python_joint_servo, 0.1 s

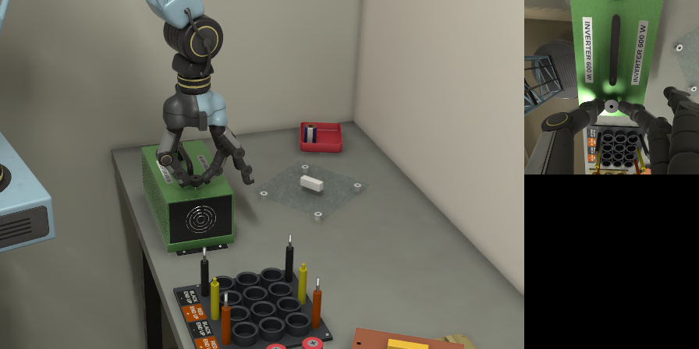R joints 12 14 9 138 -4 28 14, 480 -24 142, 0 0 -100, 97 -23 0, 20, tips 0 -23 175, 30 95 176, 0 20 177, -30 94 176. Torso joints 541. Base. Camera -179 -1329 922, 46 75 -47, 86 -52 2
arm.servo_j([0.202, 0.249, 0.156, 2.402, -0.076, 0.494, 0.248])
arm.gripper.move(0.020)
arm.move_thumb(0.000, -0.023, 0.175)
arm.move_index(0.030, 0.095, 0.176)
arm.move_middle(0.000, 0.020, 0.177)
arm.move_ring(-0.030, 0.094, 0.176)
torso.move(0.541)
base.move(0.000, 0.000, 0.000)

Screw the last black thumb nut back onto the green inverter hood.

arm.servo_j([0.201, 0.255, 0.154, 2.404, -0.079, 0.484, 0.249])
arm.gripper.move(0.006)
arm.move_thumb(0.000, -0.015, 0.173)
arm.move_middle(0.000, 0.007, 0.172)
